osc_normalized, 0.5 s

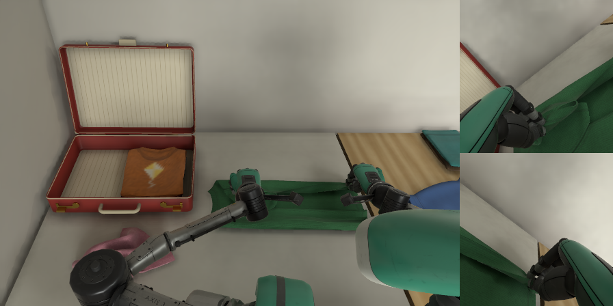R 663 -5 33, 47 10 -88, 86 17 48, 0, tips 14 40 125, 22 51 126, 2 48 126, -12 47 122, -28 48 109. L 551 285 48, 33 6 -94, -92 -20 -33, 0, tips 15 -39 125, 22 -51 126, 5 -49 126, -13 -46 122, -28 -49 109. Base. Camera -128 254 769, 76 10 -65, 16 -99 4

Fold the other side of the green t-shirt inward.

[-0.013, -0.004, -0.014, 0.001, -0.041, 0.001, 1.00, 0.000, 0.000, 0.000, 0.000, 0.000, 0.000, 0.000, 0.000, 0.000, 0.000, 0.000, 0.000, 0.000, 0.000, 0.000, -0.032, -0.003, -0.066, 0.014, -0.014, 0.002, 1.00, 0.000, 0.000, 0.000, 0.000, 0.000, 0.000, 0.000, 0.000, 0.000, 0.000, 0.000, 0.000, 0.000, 0.000, 0.000, 0.000, 0.000, 0.000]
